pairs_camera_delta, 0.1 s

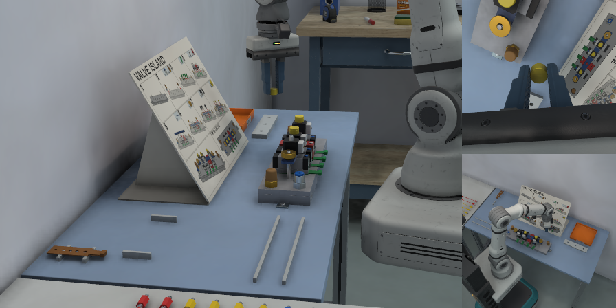R 96 -151 1764, 3 95 31, -94 13 -30, 19. Camera 566, -2 -95 -31

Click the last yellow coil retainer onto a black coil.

position x=+8 y=+20 z=-62 rotation rx=-0.3 ry=-2.3 rz=-0.8 grip=-19
